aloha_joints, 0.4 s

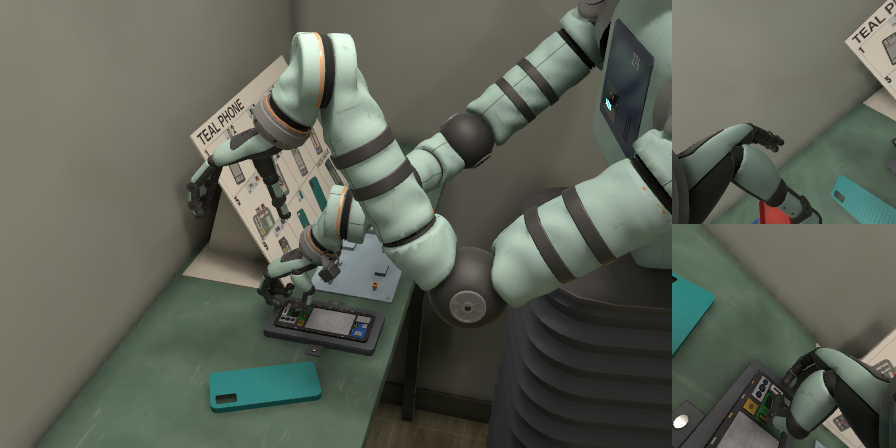R joints 47 2 -51 65 31 -93 102, 514 33 20, -3 4 -100, 97 -23 -4, 7, tips 15 26 91, 15 54 92, 5 36 62. L joints 47 7 4 105 61 -146 67, 535 188 284, 0 0 -100, -100 0 0, 81, tips 13 10 103, 18 -89 104, 3 -90 105. Torso joints 356. Base. Camera 346 899 695, 9 -86 -51, -99 -11 1
[0.818, 0.117, 0.073, 1.828, 1.060, -2.540, 1.173, 1.00, 0.013, 0.010, 0.103, 0.018, -0.089, 0.104, 0.003, -0.090, 0.105, 0.824, 0.028, -0.889, 1.130, 0.549, -1.617, 1.773, 0.08, 0.015, 0.026, 0.091, 0.015, 0.054, 0.092, 0.005, 0.036, 0.062, 0.356, 0.000, 0.000, 0.000]

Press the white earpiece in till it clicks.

[0.818, 0.117, 0.072, 1.829, 1.060, -2.540, 1.173, 1.00, 0.013, 0.010, 0.103, 0.018, -0.089, 0.104, 0.003, -0.090, 0.105, 0.844, 0.006, -0.842, 1.107, 0.695, -1.711, 1.738, 0.12, 0.015, 0.024, 0.091, 0.014, 0.055, 0.092, 0.005, 0.037, 0.062, 0.356, 0.000, 0.000, 0.000]
